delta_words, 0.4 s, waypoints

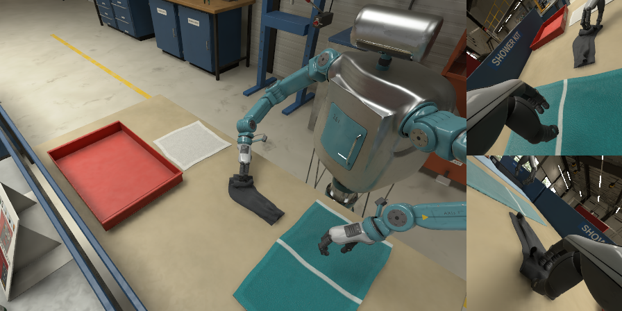R 52 834 788, -5 95 -31, -14 -32 -94, 28, tips 15 26 124, 21 68 126, 4 69 125. L 308 739 402, 0 100 0, 100 0 -5, 36, tips 15 -21 124, 21 -72 125, 4 -72 125. Base. Camera 1675, 0 67 74, 100 -1 0

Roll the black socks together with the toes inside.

R down 6 near 7 tipnear 5 tipleft 1 close 14t500506501i500490500m500491500 L left 1 close 1t500500500i500500500m500500500 B500500500
